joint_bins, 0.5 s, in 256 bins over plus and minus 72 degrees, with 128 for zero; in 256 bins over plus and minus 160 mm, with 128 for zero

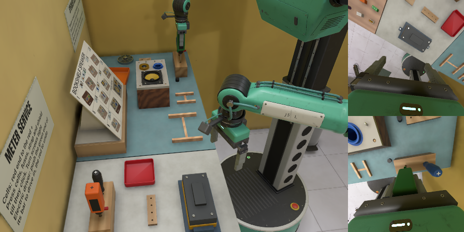R joints -1 102 -67 111 69 -23 -131, 215 -605 203, 1 -1 -100, -36 -93 1, 42. L joints 54 52 -64 105 68 -91 48, 550 290 334, 0 0 -100, 0 -100 0, 110. Torso joints 930. Base. Camera 938 737 963, -34 -68 -65, -89 46 -1

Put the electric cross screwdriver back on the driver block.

128 125 128 126 126 128 129 74 128 128 128 128 128 128 128 255 128 128 128 128
